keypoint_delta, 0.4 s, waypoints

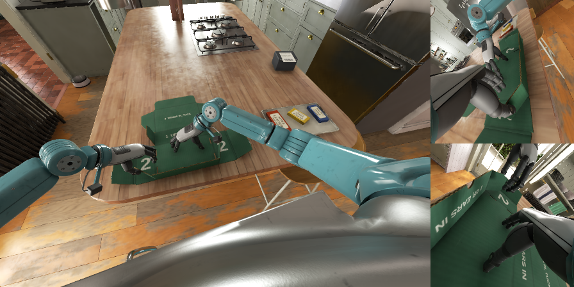R -110 540 357, -3 100 1, -99 -3 -10, 96, tips 15 -8 124, 21 104 125, 4 104 126. L -246 490 251, 6 100 5, -70 8 -71, 46, tips 16 -16 125, 21 -77 125, 4 -77 125. Base. Head -18 55. Camera 1475, 0 82 58, 100 0 0

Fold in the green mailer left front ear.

R498519501514493497514506497t501495499i500500500m498506500 L530496532497499510506500484t499497499m500500500 B500500500
